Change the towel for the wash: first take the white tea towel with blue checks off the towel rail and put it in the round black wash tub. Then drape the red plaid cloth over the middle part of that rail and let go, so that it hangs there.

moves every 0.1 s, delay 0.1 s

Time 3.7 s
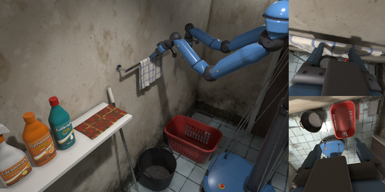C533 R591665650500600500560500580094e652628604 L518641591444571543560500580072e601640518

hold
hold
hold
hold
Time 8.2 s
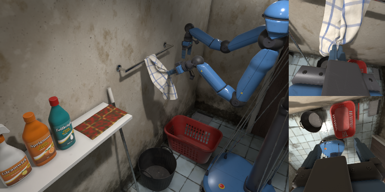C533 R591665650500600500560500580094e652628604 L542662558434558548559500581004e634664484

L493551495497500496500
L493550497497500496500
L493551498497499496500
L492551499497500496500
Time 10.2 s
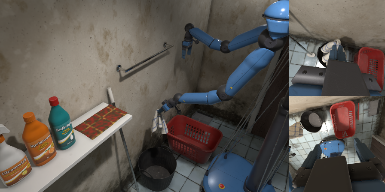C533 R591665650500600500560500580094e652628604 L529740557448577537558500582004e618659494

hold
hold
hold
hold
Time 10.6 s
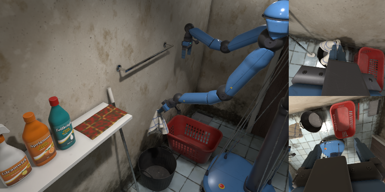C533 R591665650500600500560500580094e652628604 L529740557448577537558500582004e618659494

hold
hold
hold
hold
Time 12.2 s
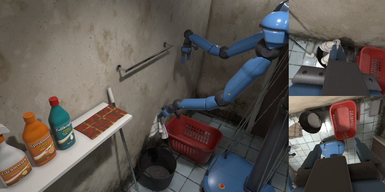C533 R591677651500600500560500580094e652639604 L529753557448577537558500582004e617669494

R501520500e500521500 L500519500e500520501
R500519500e500520500 L501519500e500520500
R500518499e500519500 L501518500e500520500
R500518499e500519500 L500518500e500520500
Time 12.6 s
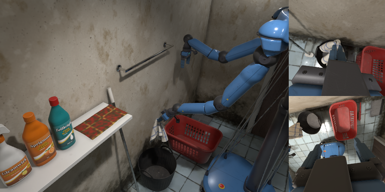C533 R591688651500600500560500580094e653648604 L529763557448577537558500582004e617678494

R500519500e500520500 L500519500e500520500
R500519500e500520500 L500519500e500520500
R500518500e500520500 L500518500e500520500
R500520500e500520500 L500520500e500520500
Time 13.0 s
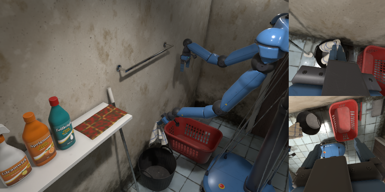C533 R591696650500600500560500580094e653657604 L529771557448577537558500582004e617687494

R500520500e500521500 L500520500e500521500
R501520500e500521500 L500520500e500521500
R500519500e500520500 L501520499e500520500
R500519500e500520500 L500519499e500520500
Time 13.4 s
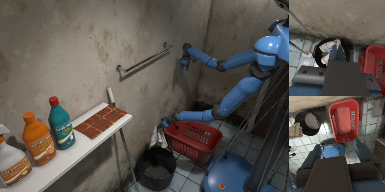C533 R591705651500600500560500580094e652666604 L529781557448577537558500582004e617696494

R500520500e500520500 L500519500e500520500
R501519499e500521500 L500519500e500520500
R501519499e500520500 L500519500e500520500
R500520500e500520500 L500519500e500520500
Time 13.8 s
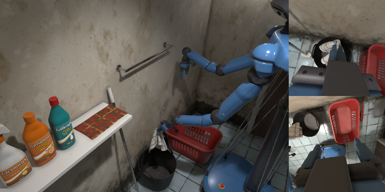C533 R591714650500600500560500580094e652675604 L529789557448577537558500582004e617705494

R500520500e500520500 L500519500e500520500
R500519500e500520500 L500519500e500520500
R500519500e500520500 L501519500e500520500
R500519500e500520500 L501519500e500520500
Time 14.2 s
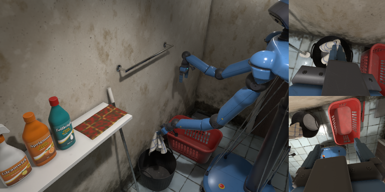C533 R591723650500600500560500580094e653684604 L529798557448577537558500582004e617713494

R500519500e500520500 L500520500e500520500
R500519500e500521500 L500520500e500520500
R500519500e500520500 L500519500e500521500
R501517500e500520500 L500516500e502521499
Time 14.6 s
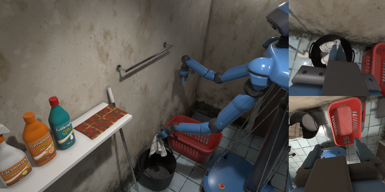C533 R591732650500600500560500580094e652693604 L529807557448577537558500582004e617722494

R501513500e499518501 L500513500e503521498
R500509500e499513500 L500509499e502515498
R500505499 L501505499e501507500
hold
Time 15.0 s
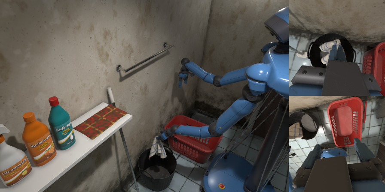C533 R591737651500600500560500580094e652700604 L529812557448577537558500582004e618731494

hold
L500500500
R500500500
hold
hold
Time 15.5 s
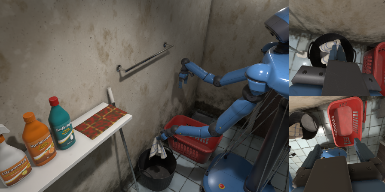C533 R591737650500600500560500580094e652700604 L529812557448577537558500582004e618731494

R501500500
R501503500e500504500 L500503500e500503500
R500507500e500508500 L500507500e500508500
R500512500e500512500 L500511500e500512500
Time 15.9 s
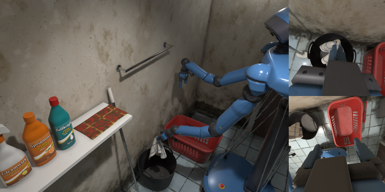C533 R591737650500600500560500580094e652701604 L529813557448577537558500582004e618731494

R500515500e500516500 L500515500e500516500
R500519500e500519500 L500519500e500519500
R500522500e500521500 L500522500e499520501
R500525500e501522499 L500525500e497519502
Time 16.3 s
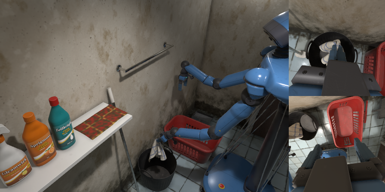C533 R591744650500600500560500580094e652707604 L529820557448577537558500582004e618738494

R500525500e501522499 L500524500e497519502
R500521500e500521500 L500521500e499520501
R500519500e500520500 L500519500e500520500
R500519500e500520500 L501519500e500520500
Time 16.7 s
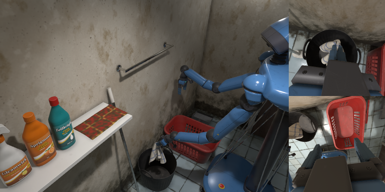C533 R591755650500600500560500580094e652717604 L529830557448577537558500582004e617746494

R500519500e500520500 L501519500e500520500
R500520500e500520500 L500519500e500520500
R500519500e500520500 L500519500e500520500
R500518500e500520500 L500518500e500520500
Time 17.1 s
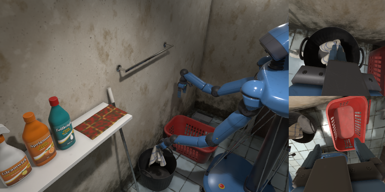C533 R591764651500600500560500580094e652726604 L529839557448577537558500582004e617755494

R500517500e500520500 L500518500e500520500
R501520499e500521500 L500520499e499520500
R501520500e500521500 L500520499e500520500
R500519500e500520500 L500519500e500520500
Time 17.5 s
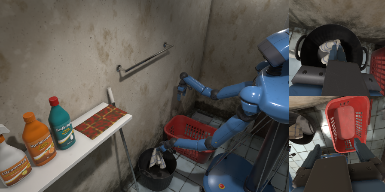C533 R591772650500600500560500580094e652734604 L529848557448577537558500582004e617764494

R500520500e500520500 L500520500e499520501
R500520500e500520500 L500519500e500520501
R500519500e500520500 L500518500e501520500
R500519500e500520500 L501519500e500520500
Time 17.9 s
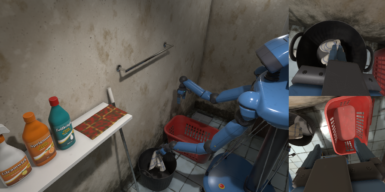C533 R591781650500600500560500580094e653743604 L529856557448577537558500582004e617773494

R500519500e500520500 L500519500e500520500
R500520500e500521500 L500520500e499520501
R500520500e500521500 L500520500e499520501
R500519499e500520500 L500519500e500520500
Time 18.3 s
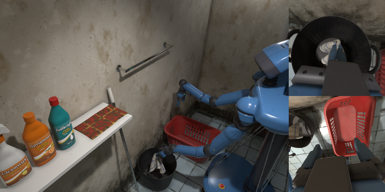C533 R591790651500600500560500580094e652752604 L529865557448577537558500582004e617782494

R500519499e500520500 L500519500e500520500
R500519500e500520500 L500519500e500520500
R500519500e500520500 L500519500e500520500
R500519500e500520500 L500519500e500520500
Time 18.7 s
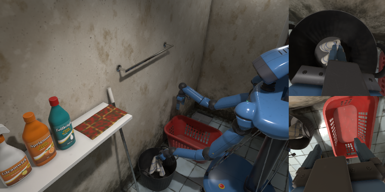C533 R591799650500600500560500580094e652761604 L529874557448577537558500582004e617790494

R501518500e500520500 L501518500e501521500
R501516500e500519501 L500516500e502521499
R500512500e499517501 L500512500e503520498
R500508500e499511501 L500508499e502513499
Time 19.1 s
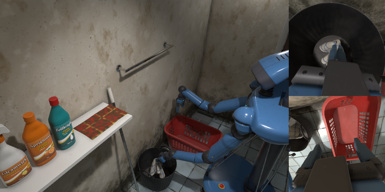C533 R591807650500600500560500580094e652769604 L529882557448577537558500582004e618799494

R500504500e500505500 L500504500e500505500
hold
L501500500
hold
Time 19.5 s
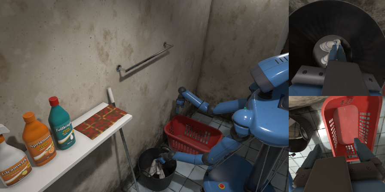C533 R591809651500600500560500580094e652772604 L529884557448577537558500582004e618803494

hold
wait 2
L500500500500500500540
L500500500500500500540
L500500500500500500540
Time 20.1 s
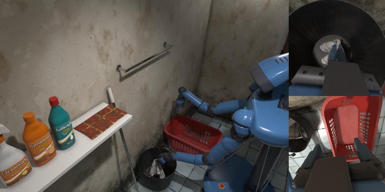C533 R591809651500600500560500580094e652772604 L529884557448577537558500582004e618803494

L500500500500500500540
L500500500500500500540
L500500499500500500540
L500500499500500500540
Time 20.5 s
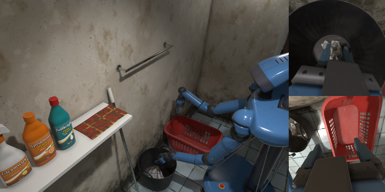C533 R591809650500600500560500580094e652772604 L529884557448577537558500582042e618803494

L500500500500500500540
L500500500500500500540
L500499500500500500529
hold
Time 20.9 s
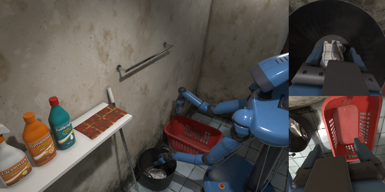C533 R591809650500600500560500580094e652772604 L529884557448577537558500582079e618803494

hold
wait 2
R500499500
R500496500e500496500 L500496500e500496501
R500491500e500492500 L500492500e500491501
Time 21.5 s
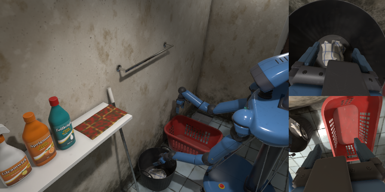C533 R591809651500600500560500580094e652772604 L529884557448577537558500582094e618803494

R500487500e500488500 L500488500e499487501
R500484499e500485500 L501484500e500484501
R500481499e500481500 L500480500e500481500
R501477500e500479500 L500477500e501480500
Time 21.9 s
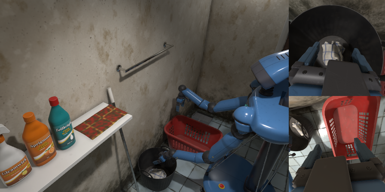C533 R591802650500600500560500580094e652767604 L529878557448577537558500582094e618798494

R501474500e499478501 L500474500e502480499
R500475500e499478501 L500475500e502480499
R500479500e500479500 L500478500e500480500
R500479500e500479500 L500479500e500480500
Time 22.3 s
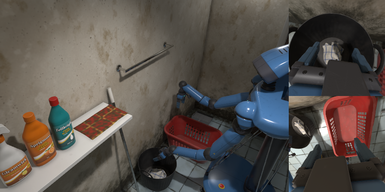C533 R591792650500600500560500580094e652758604 L529867557448577537558500582094e619789493

R500480500e500480500 L500480500e499479501
R500480500e500479500 L500480500e499479501
R500479500e500479500 L500479500e500479500
R500478500e500479500 L500478500e500480500
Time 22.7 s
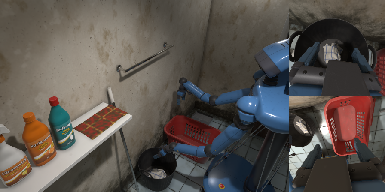C533 R591783650500600500560500580094e652748604 L529858557448577537558500582094e619780493

R500479500e500480500 L500479500e500480500
R500481500e500481500 L500481500e499480501
R500481500e500481500 L500481500e499480501
R500479500e500480500 L500479500e500480500
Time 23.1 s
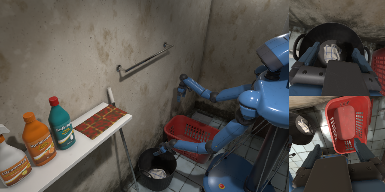C533 R591774651500600500560500580094e652739604 L529849557448577537558500582094e619771493

R500479500e500480500 L500479500e500480500
R500480500e500481500 L501480500e500480500
R501480499e500481500 L500479500e500480500
R501480499e500480500 L500480500e500479500
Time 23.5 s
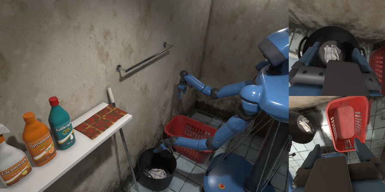C533 R591765651500600500560500580094e652730605 L529840557448577537558500582094e619762493

R500479500e500479500 L500480500e500479500
R500479500e500479500 L500479500e500480500
R500480500e500480500 L500480500e500480500
R500481500e500480500 L500481499e500480500
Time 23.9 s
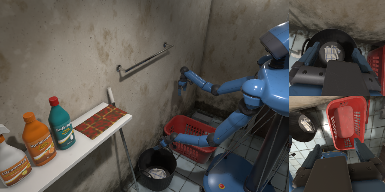C533 R591756650500600500560500580094e652722604 L529831557448577537558500582094e619753493

R500479500e500480500 L500479500e500480500
R500479500e500480500 L500479500e500480500
R500480500e500480500 L501480500e500480500
R500480500e500480500 L500480500e500479500
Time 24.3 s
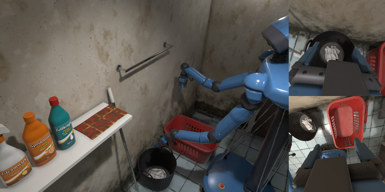C533 R591747650500600500560500580094e652713604 L529823557448577537558500582094e619744493

R500480500e500480500 L500480500e499479501
R500480500e500480500 L500480500e499479501
R501481500e501481500 L500481500e499479501
R501484500e501482499 L500484500e498479502
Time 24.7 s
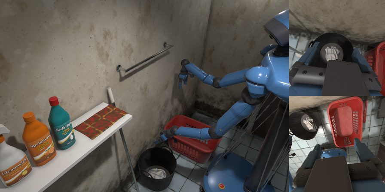C533 R591738651500600500560500580094e652704604 L529814557448577537558500582094e619735493

R500488500e501485499 L500488500e498482502
R500493499e500491499 L500492500e499490501
R500497499 Le500497500
hold
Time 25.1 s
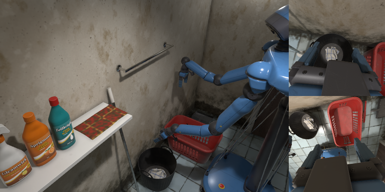C533 R591734650500600500560500580094e652697604 L529809557448577537558500582094e618728494

hold
L495486493496499502500
L489473487492497505500
L484464482489496507500
L481458479487496509500
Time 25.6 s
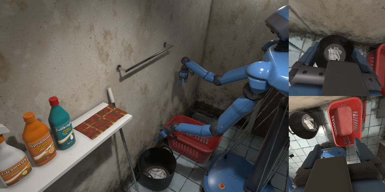C533 R591734650500600500560500580094e652697604 L527804554444577532556506583094e620729492

L480455478486496509500
L480454478486496509500
L480454477486496509500
L480454477485496509500
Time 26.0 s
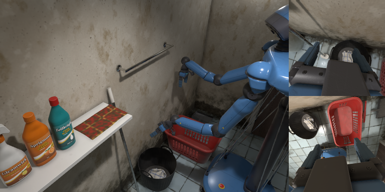C533 R591734650500600500560500580094e652697604 L518785545433573513549530582094e622730491

L479454478485496510500
L479453478486495510500
L480453478486495509500
L481453478486496509500
